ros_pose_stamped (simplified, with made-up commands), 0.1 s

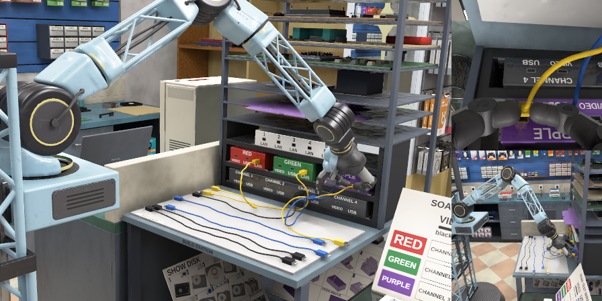R 928 -216 127, 62 11 -78, -11 99 6, 7, tips 0 -18 158, 30 94 176, 0 13 160, -30 94 176. Base. Camera -443 -999 579, 71 67 -23, 69 -72 3
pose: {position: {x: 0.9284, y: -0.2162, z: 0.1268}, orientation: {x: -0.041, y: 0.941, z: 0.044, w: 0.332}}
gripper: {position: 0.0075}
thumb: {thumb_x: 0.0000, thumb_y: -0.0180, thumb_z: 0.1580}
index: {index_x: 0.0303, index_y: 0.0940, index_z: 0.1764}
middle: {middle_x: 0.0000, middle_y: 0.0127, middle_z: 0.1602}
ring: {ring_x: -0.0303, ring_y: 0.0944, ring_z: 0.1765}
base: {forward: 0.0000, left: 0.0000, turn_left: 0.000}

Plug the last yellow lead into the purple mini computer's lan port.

pose: {position: {x: 0.9307, y: -0.2161, z: 0.1266}, orientation: {x: -0.041, y: 0.941, z: 0.044, w: 0.332}}
gripper: {position: 0.0000}
thumb: {thumb_x: 0.0000, thumb_y: -0.0110, thumb_z: 0.1540}
index: {index_x: 0.0303, index_y: 0.0943, index_z: 0.1764}
middle: {middle_x: 0.0000, middle_y: 0.0017, middle_z: 0.1542}
ring: {ring_x: -0.0303, ring_y: 0.0938, ring_z: 0.1763}
base: {forward: 0.0002, left: 0.0000, turn_left: 0.000}
